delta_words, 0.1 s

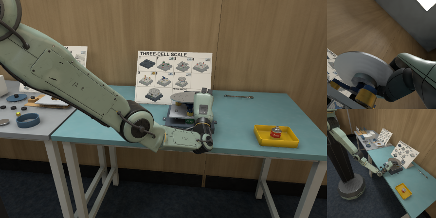R 170 423 994, 17 16 97, 3 -99 15, 0, tips 19 45 149, 27 62 150, 5 64 150, -16 65 145. Base. Camera 1405, 0 44 90, 100 0 0

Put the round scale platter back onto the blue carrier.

R down 6 away 1 tipnear 1t507534485i499486494m500493496r501494497 B500500500
